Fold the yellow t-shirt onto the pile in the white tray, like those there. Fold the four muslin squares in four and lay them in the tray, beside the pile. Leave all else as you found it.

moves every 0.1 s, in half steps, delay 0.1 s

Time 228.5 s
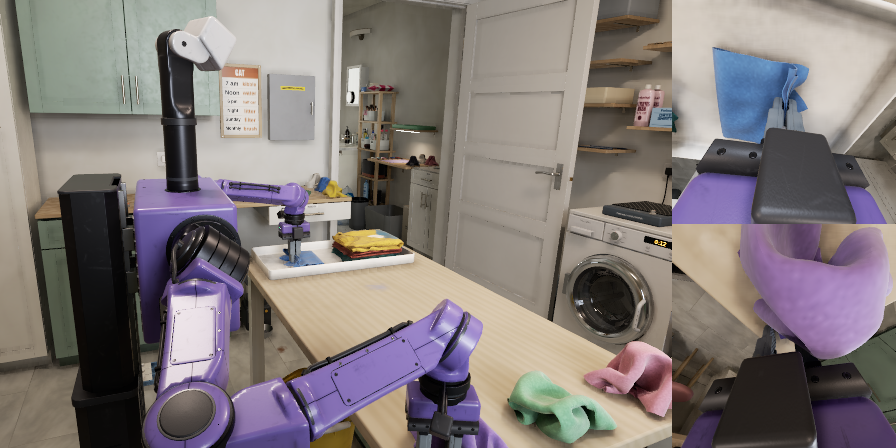C515 R537629388500600500600500493028e462589354 L467628616500600500408500460022e384566605

R500500500 L483502494502500501510
L483500494
L486498493
L487496494
L487494494
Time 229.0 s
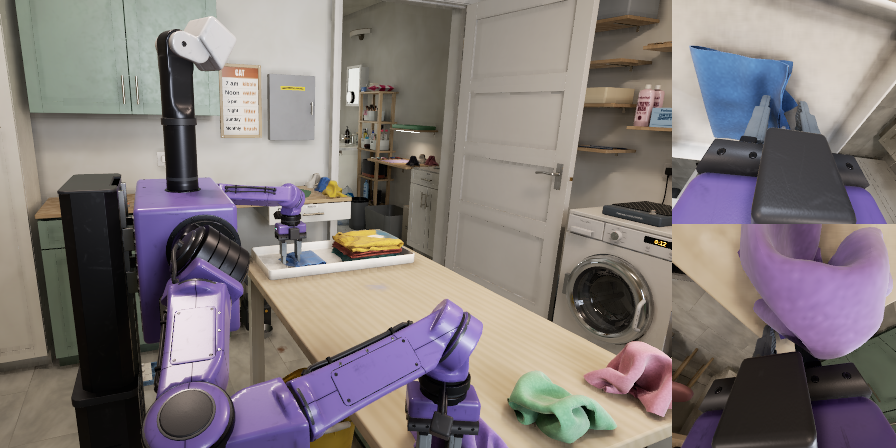C515 R537630388500600500600500493028e462589354 L463628614500600501408500460039e380571604

L482496492
L476496490499500502497
L472498488
L468498487498500499497e473540480
L469500485e474544478
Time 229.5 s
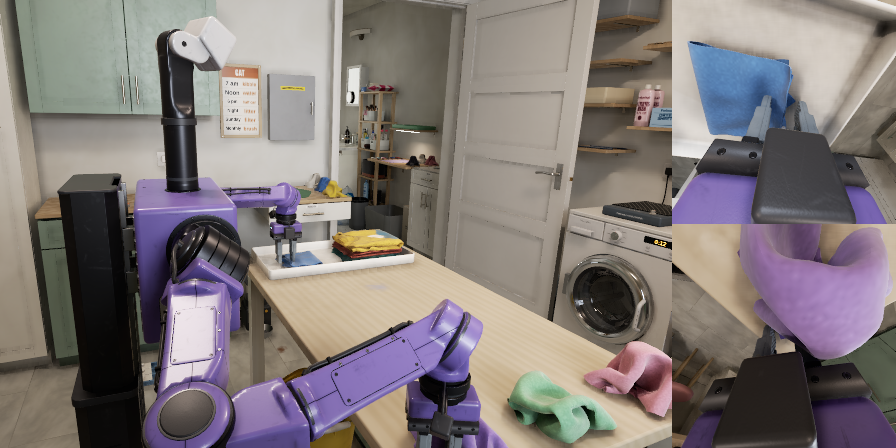C515 R537630388500600500600500493028e462589354 L459627613499600500408500460032e377575602

L468500487500500500496
L472500488
L474498489
L480492491
L486480493
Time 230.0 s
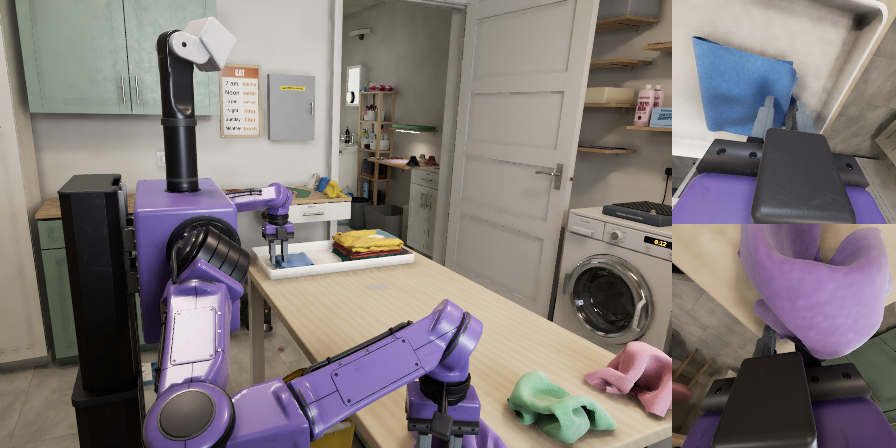C515 R537630388500600500600500493028e462589354 L453627610500600500408500460029e371583597

L499462497
L515444501
L539426505
L558418509
L572414512
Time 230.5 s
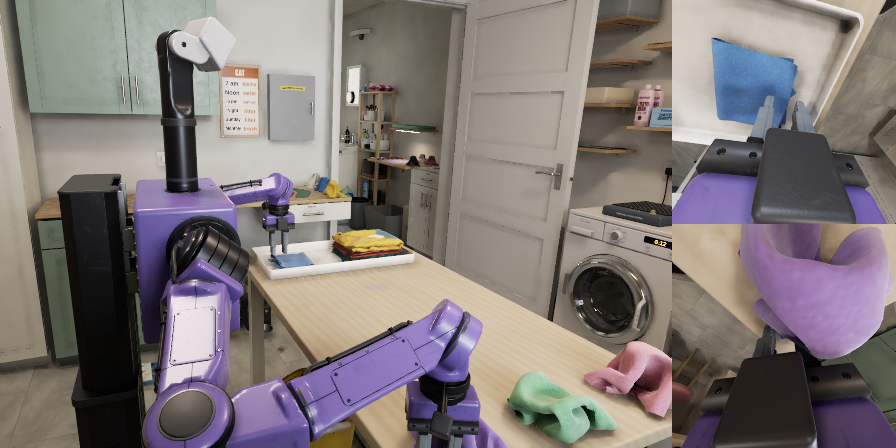C515 R537629388500600500600500493028e462589354 L456618610500600500408500460029e373579599

L574420513
L554442508
L530468504
hold
hold
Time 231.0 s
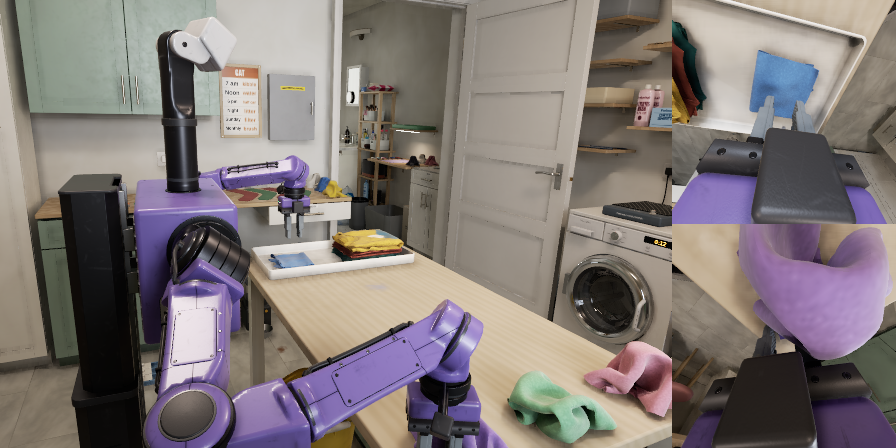C515 R537630388500600500600500493028e462589354 L467605612499600500408499460029e385563605

hold
hold
L506510508500502500500
L513522517500504500504
L523538531500508500500
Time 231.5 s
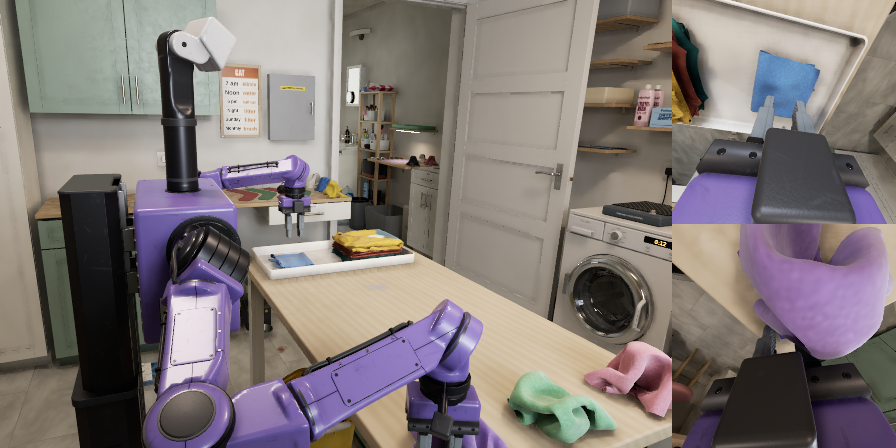C515 R537630388500600500600500493028e462589354 L468606613500600500408500461033e385562606

L531552540500510500504
L536562542501512498500
L536568538501512498500
L533566528
L527562520501506498500
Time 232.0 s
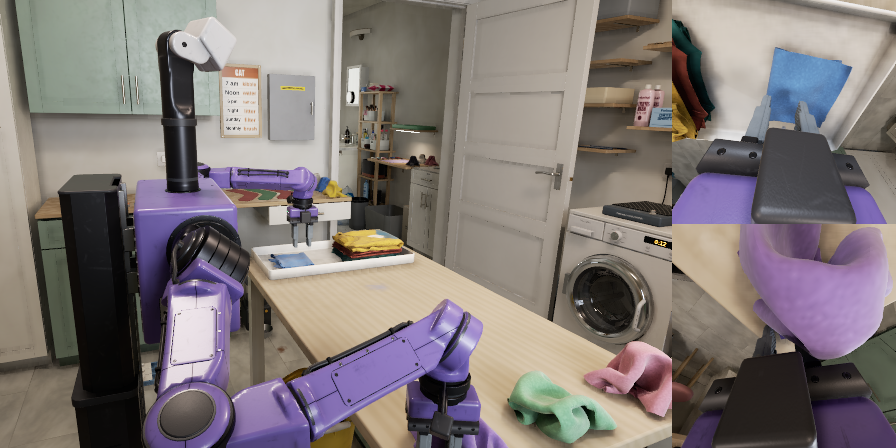C515 R537630388500600500600500493028e462589354 L474617619499600500406499467037e390558607

L520552511
L513540505
L508526503
hold
hold
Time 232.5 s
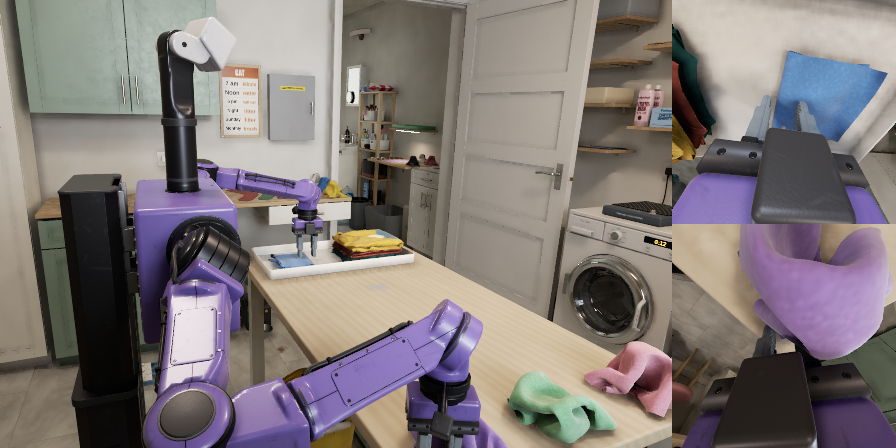C515 R537630388500600500600500493028e462589354 L477626621500600500405500468037e396556607

hold
hold
L496506499
L494510498
L492514497
L494514498
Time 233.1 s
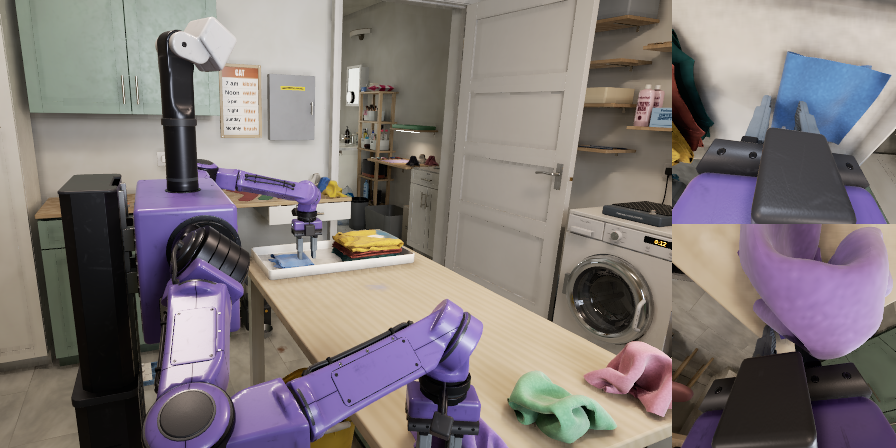C515 R537630388500600500600500493028e462589354 L477627621500600500405500468037e395556607

hold
hold
L500502500
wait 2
R500502500 L500502500
R500504500 L500504500
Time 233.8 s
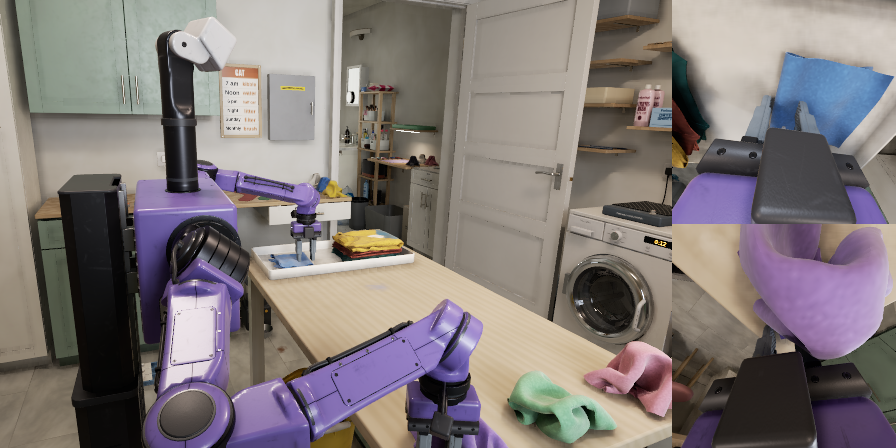C515 R537630388500600500600500493028e462589354 L476629621500600500405500468037e395557607

R500506500 L500506500
R500508500 L500508500
R500508500 L500510500
R500508500 L500510500
R500508500 L498510499
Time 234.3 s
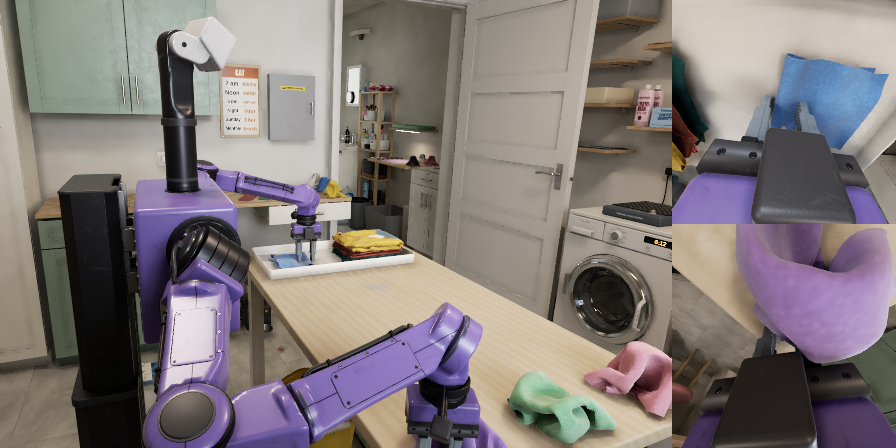C515 R537631388500600500600499493028e461589354 L476630621500600500405500469037e395557607

R500510500 L496512499
L494510498500498500495
R503508499
R504508499499500502496 L494508498500500500495
R506508500 L494508498500500500500
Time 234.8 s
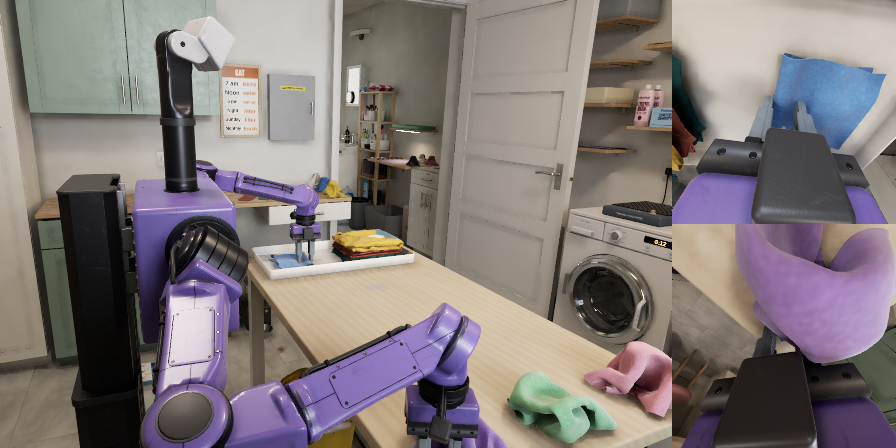C515 R537631388501600500600499493028e461589354 L475630621500600500405500468028e395557607

R506508500499500502497 L494508498500500500495
R506508500 L492508497
R506506500501500503496 L492508497500500500496
R506506500 L492508497
R508508501501500503495 L492508497500500500495
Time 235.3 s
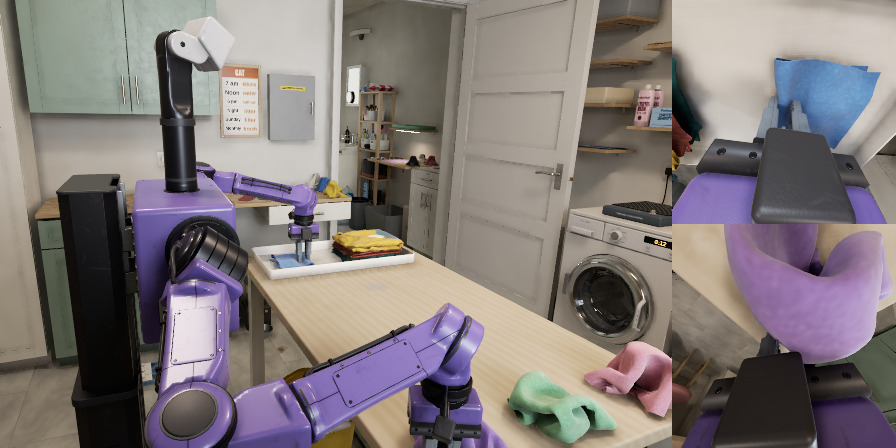C515 R538631388501600500600499493018e462589354 L474630620500600500405500468019e393558607

R511508499 L489508496
R511508499500500500493 L489508496500500500493
R509506499500500500493 L492508497499500502493
L497508497499500502494
L499508497499500502494
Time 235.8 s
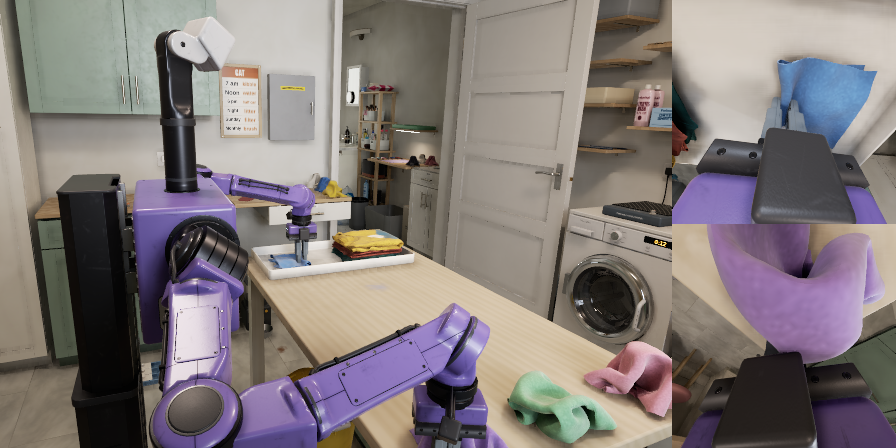C515 R540631388501600500600499493005e464588354 L473630620500600500405500468011e391559607

L499508497500500500495
R502508501
hold
R502506501
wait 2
R500508500
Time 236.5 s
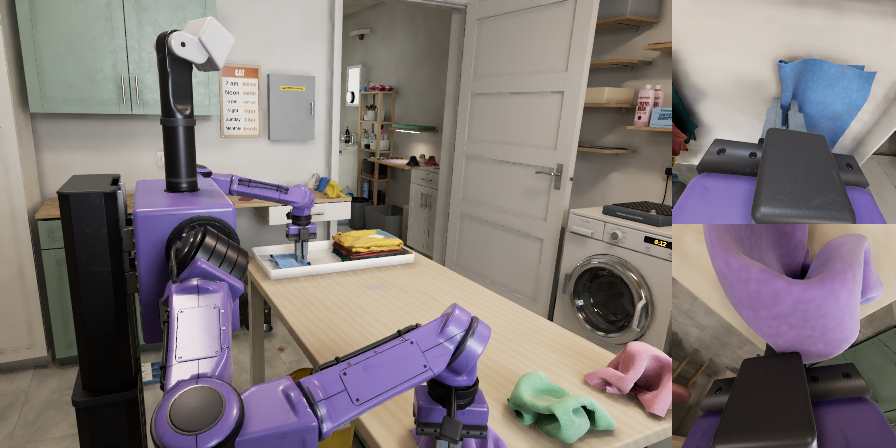C515 R540631388501600500600499493005e464587354 L472630620501600500405501468011e391560607

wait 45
R501488503499498502500 L500496500499500502500
R501464503499494502500 L498484499499498504500
R504430508499492502495 L496468499498498506500
R502402513501490503500 L494454498496498507500
R502388518501488503500 L491450497496498507500
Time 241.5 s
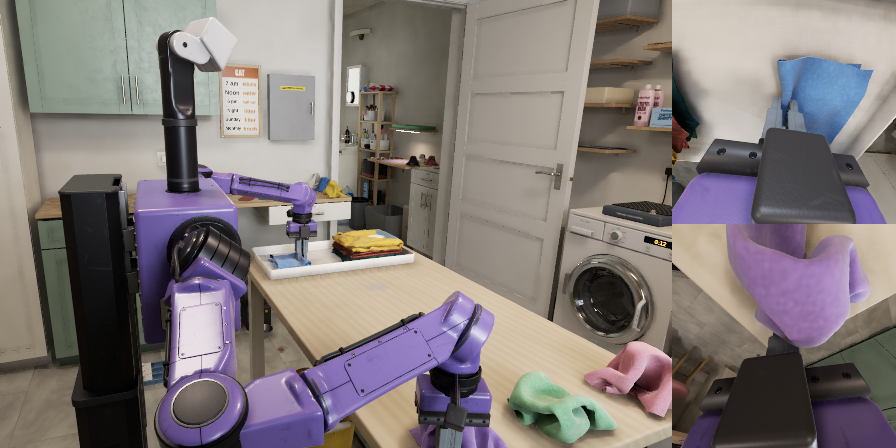C515 R540622389500600500600500497002e466583353 L472626620498600499406498467011e391559607

R503384522501488503500 L491452495497498508500
R505384529500486500500 L491456495497498508500
R503384535500484500500 L489460494497498508500
R500386542500482500500 L489464494497498508500
R499388546500482500500 L487466494497496508500
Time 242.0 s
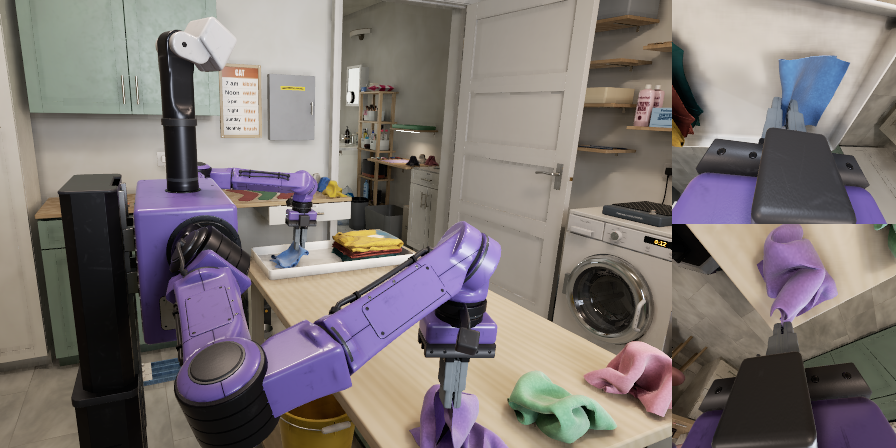C515 R541601394500600500600500505002e472574352 L470618619494600497406493466011e391558607

R498392554500484500500 L487470494497496508500
R499394559500484500500 L487472494
R497398564502486501500 L489472494498498506500
R496400566502486501500 L489474496498498506500
R495402570500486500500 L489476496497498508500
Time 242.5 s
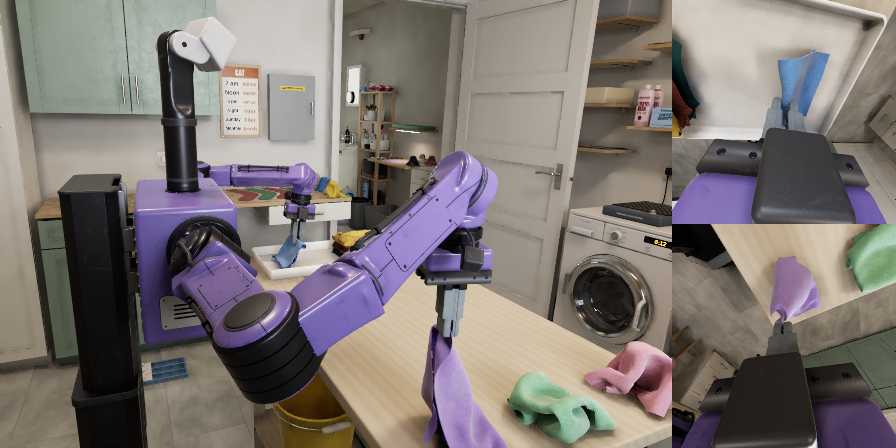C515 R540578406500600500598500517002e483559356 L468611617489599496407489464011e391557607

R496406575500486500500 L489476494497498508500
R493412582500486500500 L489478494498498506500
R494416587502486501500 L489478496498498506500
R492422592502488501500e531414551 L491480497496498505500
R490426596500488500500e527410558 L491482497
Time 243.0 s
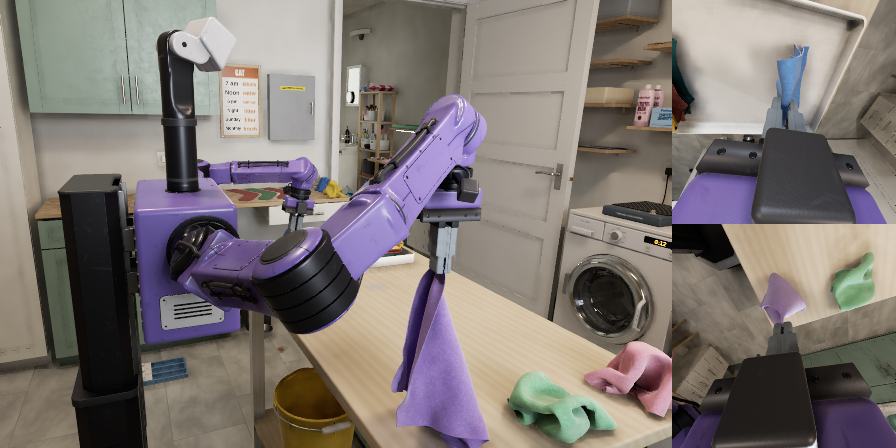C515 R539560423499600500596501527002e492543365 L466606616485599494408484463011e391556606

R487434599500488500500 L492484497499498504500
R486438603500490500500 L492484497499496504500
R485440605503490499500 L492484497
R486444607503490499500 L493484496499498504500
R486448607502490501500 L495486496497498503500
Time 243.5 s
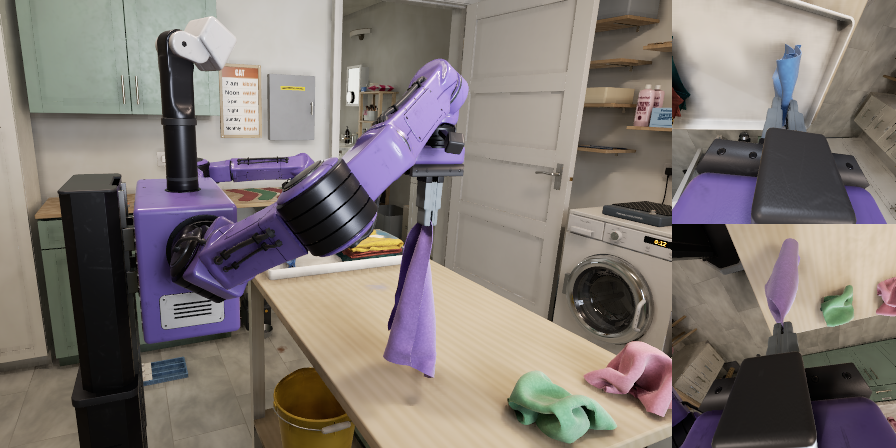C515 R537548441499600499594501533002e496529376 L464603616483598493409482462010e391555606

R486452607502490501500 L495488496497498503500
R486456601502492501500e517456580 L494490498499498504500
R488462589501492498500 L496492499499498504500
R491472571 L496494499
R493480552 L498494499
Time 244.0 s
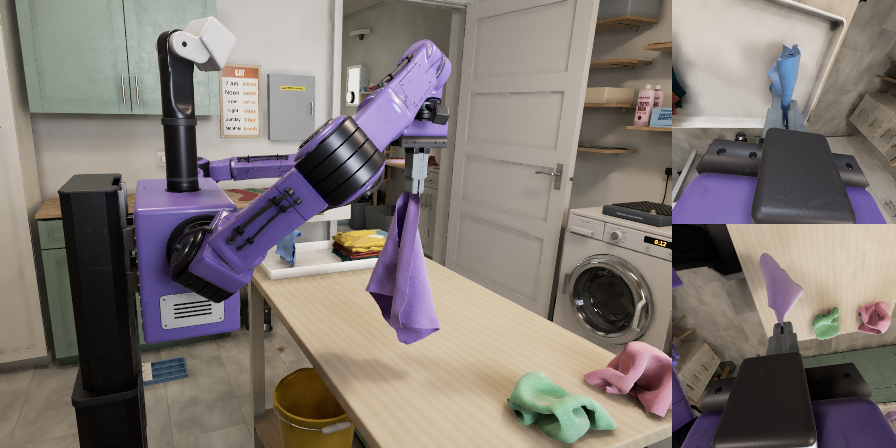C515 R535539461499600499592501538002e499518392 L463601615481598491410479461010e391554606

R495488532502498501500
hold
hold
hold
hold
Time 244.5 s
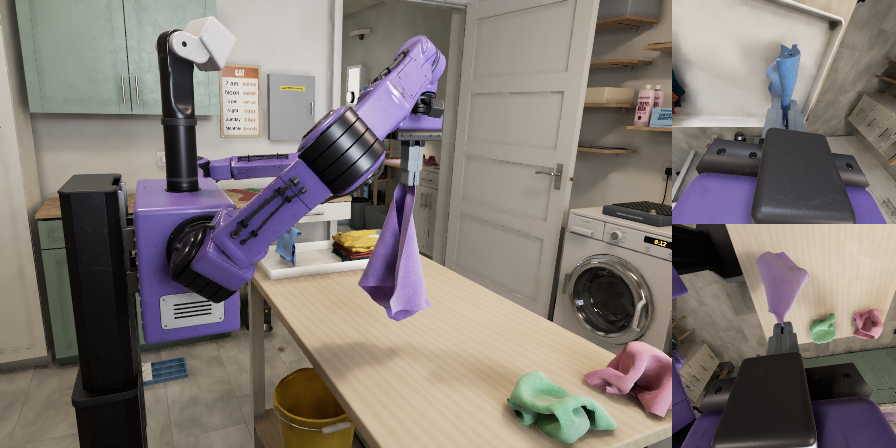C515 R534537466499600500592501539002e500516398 L463601615481598491411479461010e391554606

hold
hold
hold
hold
hold
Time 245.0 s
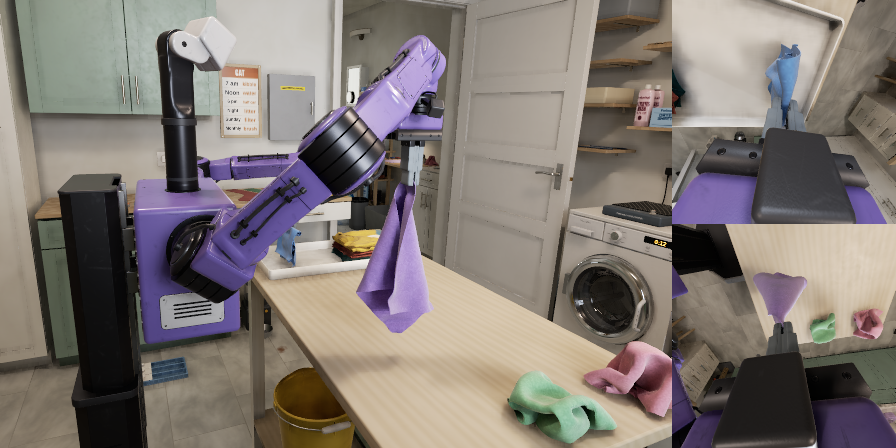C515 R534537466499600500592501539002e500516398 L463601615481598491411479461010e391554606

hold
hold
hold
hold
hold
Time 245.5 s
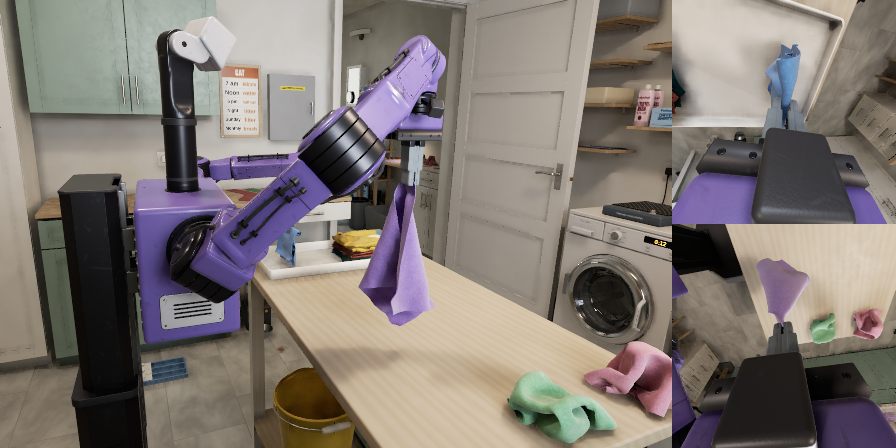C515 R534537466499600500592501539002e500516398 L463601615481598491411479461010e391554606

hold
hold
hold
hold
hold
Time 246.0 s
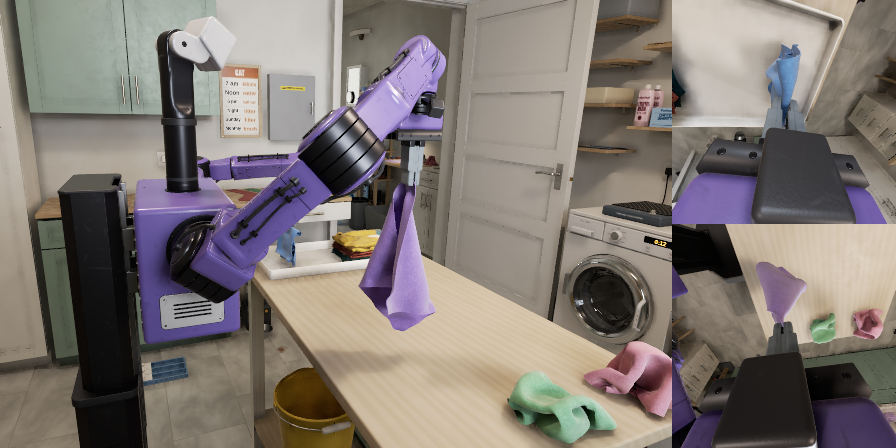C515 R534537466499600500592501539002e500516398 L463601615481598491411479461010e391554606

hold
hold
hold
hold
hold
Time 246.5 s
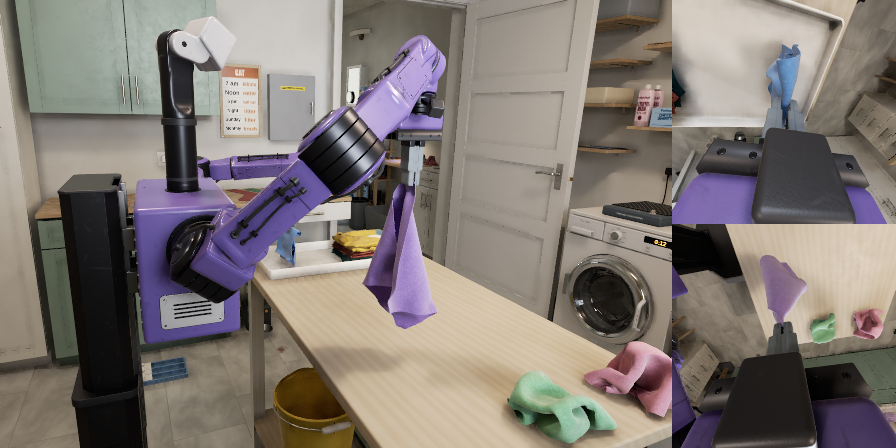C515 R534537466499600500592501539002e500516398 L463601615481598491411479461010e391554606

hold
hold
hold
hold
hold
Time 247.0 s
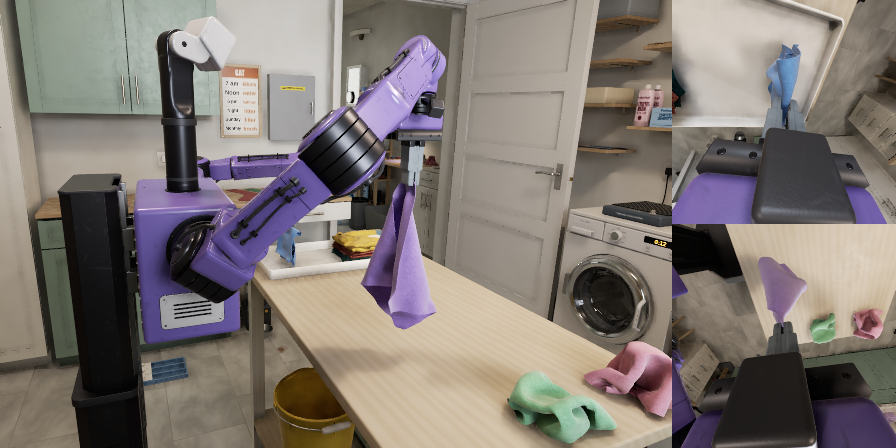C515 R534537466499600500592501539002e500516398 L463601615481598491411479461010e391554606

hold
hold
hold
hold
hold
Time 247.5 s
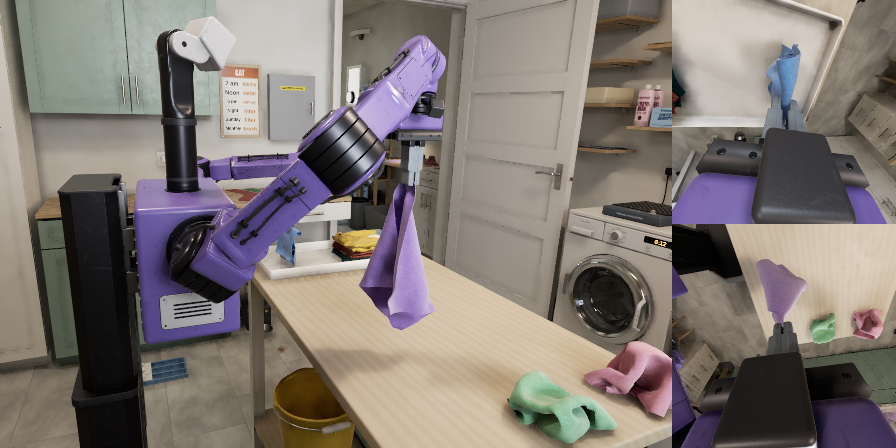C515 R534537466499600500592501539002e500516398 L463601615481598491411479461010e391554606

hold
hold
hold
hold
hold
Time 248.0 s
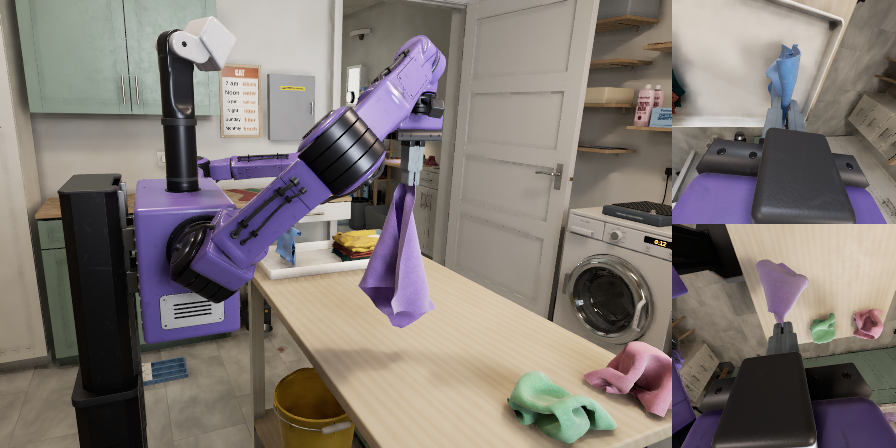C515 R534537466499600500592501539002e500516398 L463601615481598491411479461010e391554606

hold
hold
hold
hold
hold
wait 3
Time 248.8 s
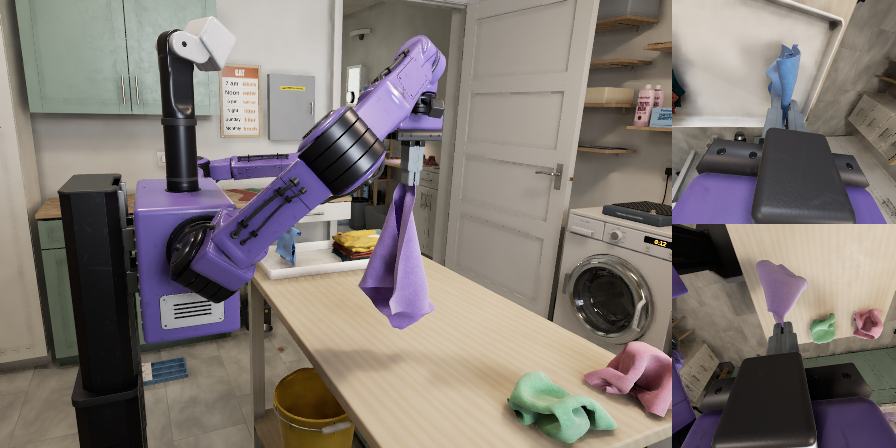C515 R534537466499600500592501539002e500516398 L463601615481598491411479461010e391554606

hold
hold
hold
hold
hold
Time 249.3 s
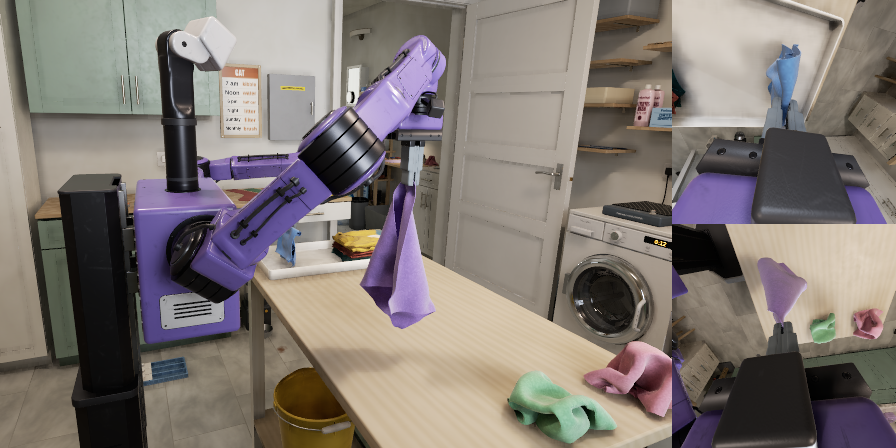C515 R534537466499600500592501539002e500516398 L463601615481598491411479461010e391554606

hold
L506492502502500494500
L511482504506500487500
L521472507510500478500
L530464512514500473500
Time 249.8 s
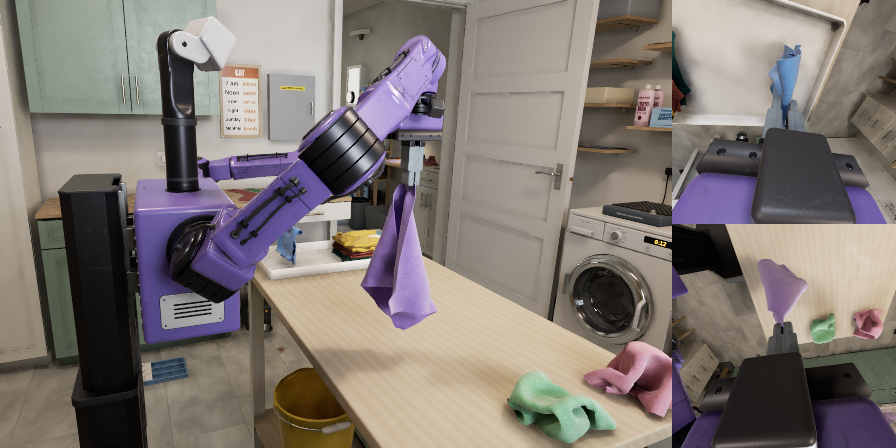C515 R534537466499600500592501539002e500516398 L464599616484599493410483460010e391554606

L535464514515502467500
L539468516516502465500
L541478516517500463500
L544486519517500463500
L551496524517500463500
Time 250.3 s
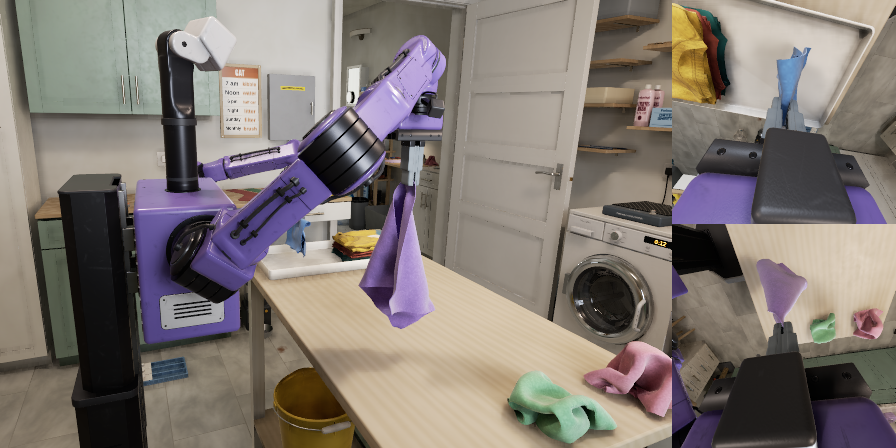C515 R534537466499600500592501539002e500516398 L472593619509599504409510460011e387559606

L559502526515500463500
L560508527515500463500
L557514524517500463500
L544524519516500465500
L533536514514502471500
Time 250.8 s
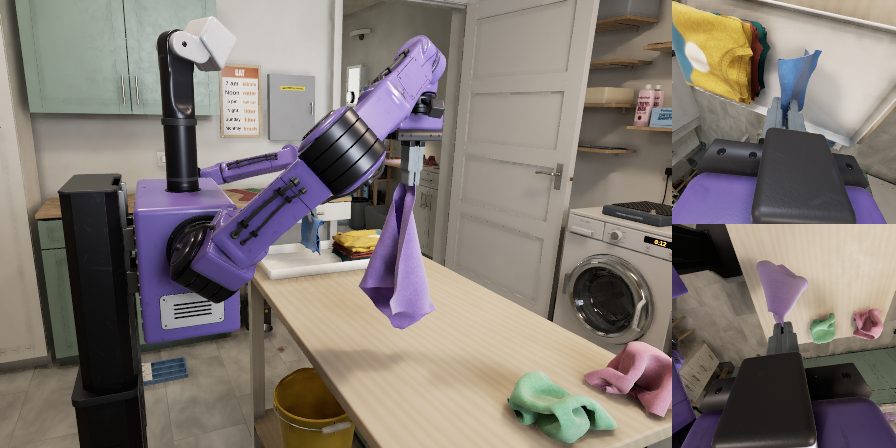C515 R534537466499600500592501539002e500516398 L483595624533593515414536463011e384563605

L520542509510500478500
L511540504505500485500
L506528502503500491500
hold
L500506500
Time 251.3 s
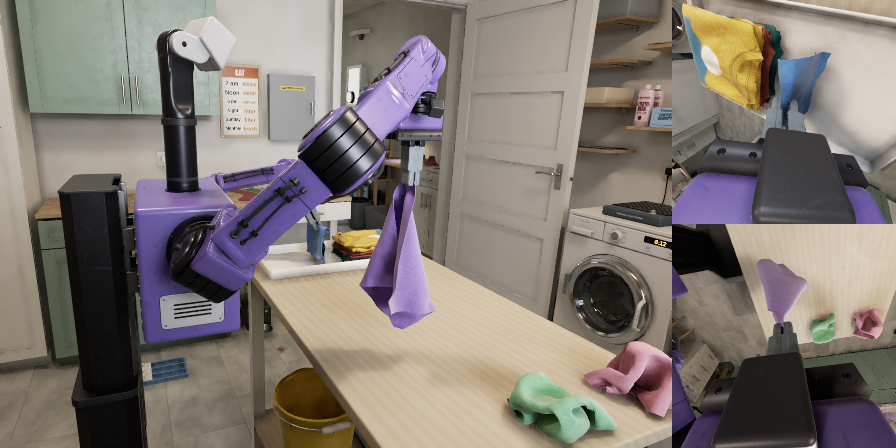C515 R534537466499600500592501539002e500516398 L486602625543588519419547465011e381569604

hold
hold
hold
hold
hold
hold
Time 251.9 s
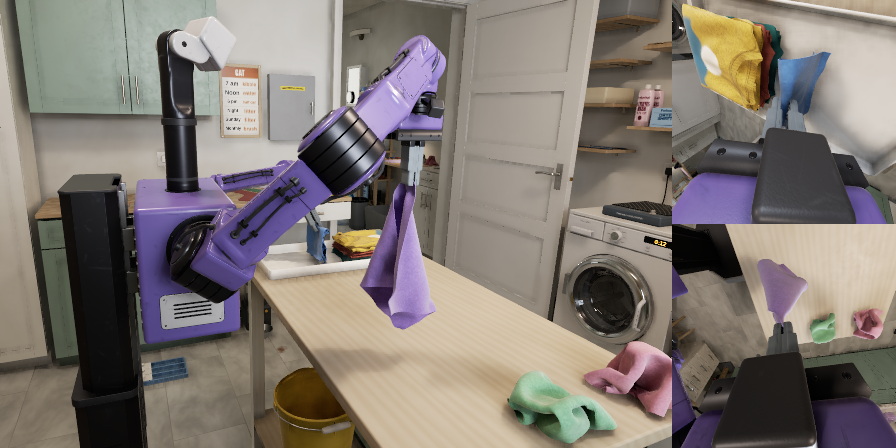C515 R534537466499600500592501539002e500516398 L486602625543588519419547465011e381569604

hold
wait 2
L497506497501500498500
L491514495501500496500
L482522492502500494500
L474528489502500494500
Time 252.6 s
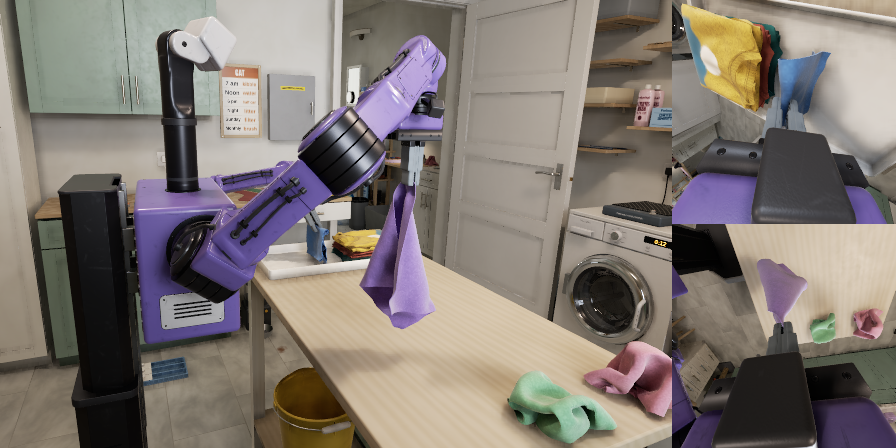C515 R534537466499600500592501539002e500516398 L486603625544588519419547465011e380570604

L467530486502500494500
L463530485
L463530483
L462530483
L462530483499500502500
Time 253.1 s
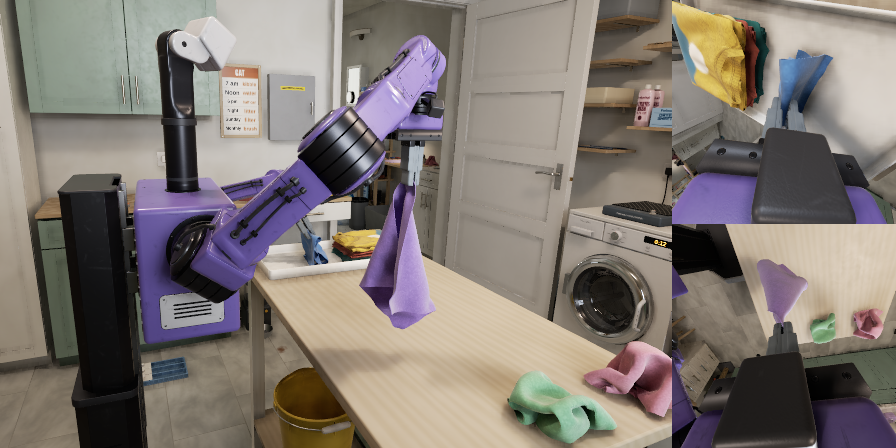C515 R534537466499600500592501539002e500516398 L479608622547586520421551466011e373581599

L462530483499500504500
L463530483498500506500
L463534483497500509500
L463534483495500513500
L463534485492500516500
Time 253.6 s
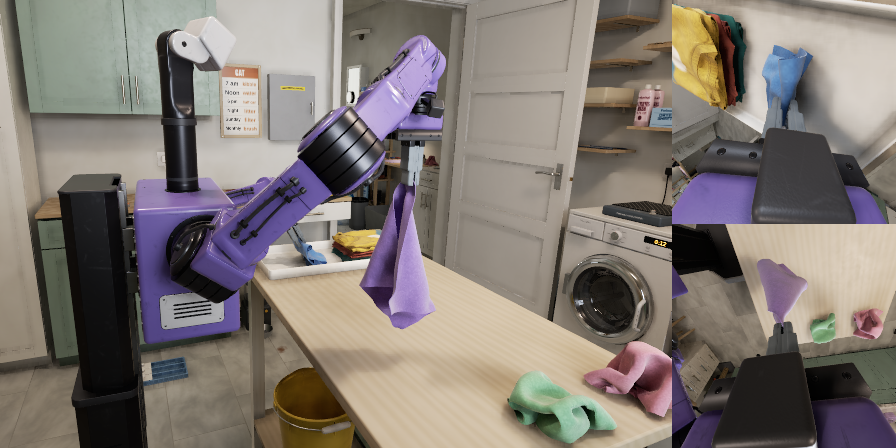C515 R534537466499600500592501539002e500516398 L471615619544588519419548465011e367588593

L467534485491500520500
L468536487490500524500
L472534488489500526500
L474532489488500528500
L480530491486500529500
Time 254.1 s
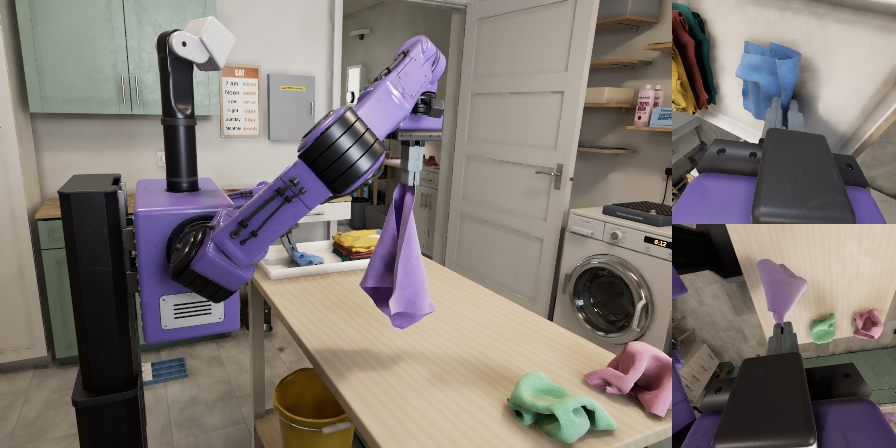C515 R534537466499600500592501539002e500516398 L465622616530594513413533462011e367584594

L484528492485500531500
L489524494488500530500
L495518496490500524500
L496514499492500518500
L498508499493500514500
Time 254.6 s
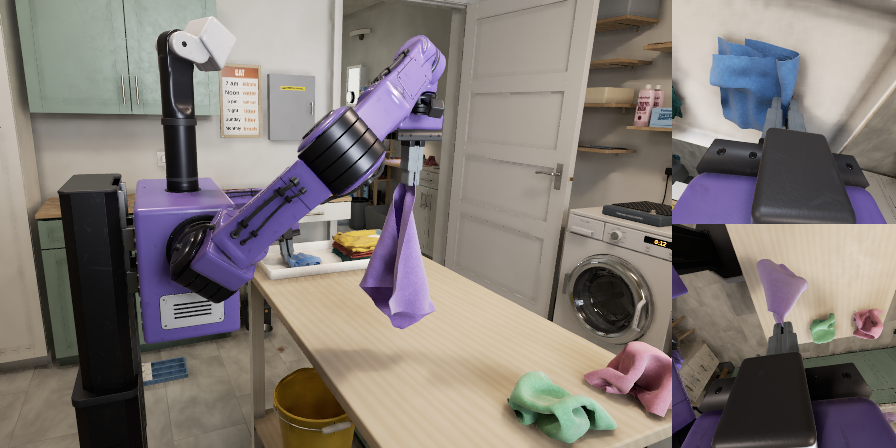C515 R534537466499600500592501539002e500516398 L462628615512599505409513460011e373576600

hold
hold
hold
hold
hold
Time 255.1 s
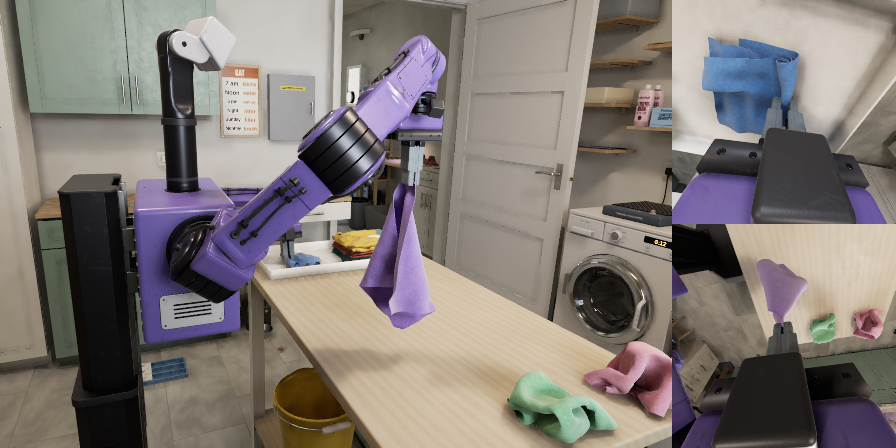C515 R534537466499600500592501539002e500516398 L462628615507600502408507460011e375574601

L509486503
L519466506
L533438509503502499500
L541416510503506499500
L546404507501518503500
L546400503497532508500
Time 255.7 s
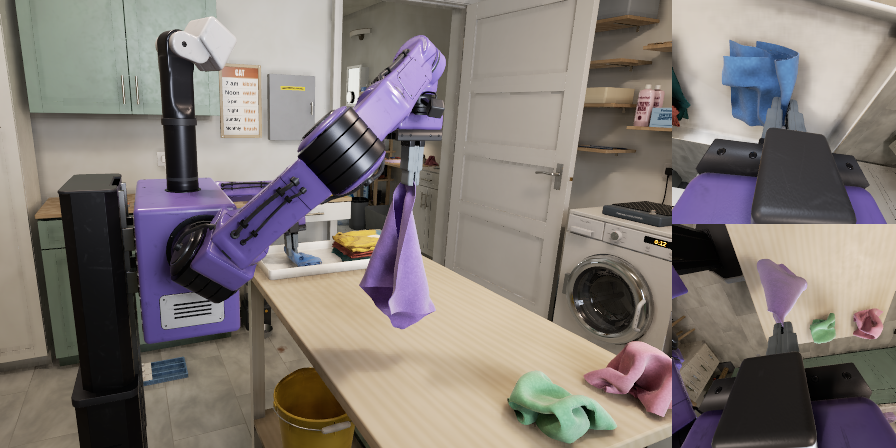C515 R534537466499600500592501539002e500516398 L467619616507600503408508462011e381567604

L544402494496542511500
L542410487496546511500
L534426480497548508500
L526444473499548504500
L518462466497548501500
